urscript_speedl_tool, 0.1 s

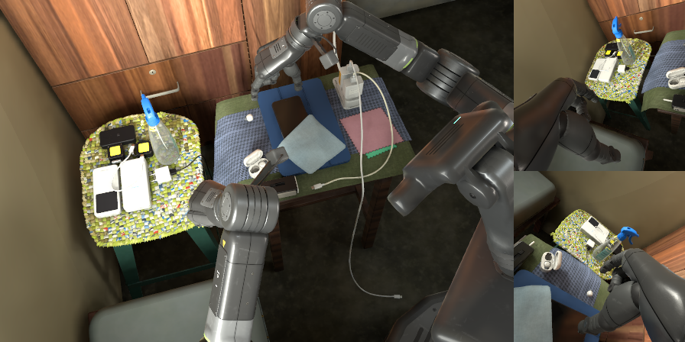R -34 945 731, -2 100 0, -97 -2 -23, 57, tips 15 -3 125, 15 95 126, 6 44 75, -10 40 66, -21 39 60. L -130 899 420, 8 99 7, 83 -3 -56, 57, tips 15 2 125, 15 -95 126, 6 -44 74, -10 -40 66, -21 -39 59. Camera 1633, -7 87 49, 100 8 0

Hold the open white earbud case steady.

speedl(in_tool([-0.061, 0.072, 0.035, 0.00, 0.00, 0.00]), a=5) # right
rq_move(139) # right
set_thumb([0.001, 0.038, 0.004]) # right
set_index([0.000, -0.040, 0.002]) # right
set_middle([0.000, 0.000, 0.000]) # right
set_ring([0.000, 0.000, 0.000]) # right
set_little([0.000, 0.000, 0.000]) # right
speedl(in_tool([0.109, -0.113, 0.059, -0.16, 0.62, 0.20]), a=5) # left
rq_move(140) # left
set_thumb([0.001, -0.041, 0.003]) # left
set_index([0.000, 0.040, 0.002]) # left
set_middle([0.000, 0.000, 0.000]) # left
set_ring([0.000, 0.000, 0.000]) # left
set_little([0.000, 0.000, 0.000]) # left
